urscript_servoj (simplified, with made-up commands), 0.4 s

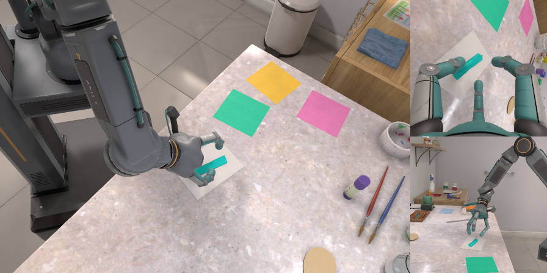R joints 75 36 112 -106 -63 116, 336 -388 62, 64 23 -74, 65 -67 35, 54, tips 0 -35 147, 30 17 147, -31 18 146. Torso joints 385. Camera 186 -738 741, 20 50 -84, 97 -25 7
servoj([1.3159, 0.6347, 1.9520, -1.8528, -1.0915, 2.0273])
rq_move(157)
set_thumb([0.000, -0.035, 0.147])
set_index([0.030, 0.017, 0.147])
set_middle([-0.031, 0.018, 0.146])
set_torso([0.385])

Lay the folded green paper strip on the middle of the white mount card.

servoj([1.4091, 0.5446, 1.8927, -1.9316, -1.2560, 2.1844])
rq_move(154)
set_index([0.031, 0.018, 0.147])
